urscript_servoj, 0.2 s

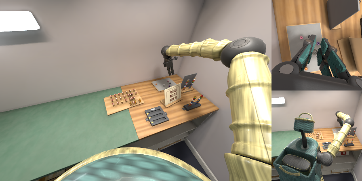R joints 112 17 46 63 106 82 -58, 965 -231 178, 4 -41 -91, -100 -9 -1, 15. Torso joints 664. Base. Camera 133 11 668, 72 10 -68, 14 -99 0
servoj([1.9635, 0.2957, 0.8010, 1.1077, 1.8493, 1.4259, -1.0187])
rq_move(221)
set_torso([0.664])
set_base([0.000, 0.000, 0.0000])

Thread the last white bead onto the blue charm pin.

servoj([2.0289, 0.3341, 0.7998, 1.1838, 1.8276, 1.3927, -1.1460])
rq_move(227)
set_torso([0.666])
set_base([0.000, 0.000, 0.0001])
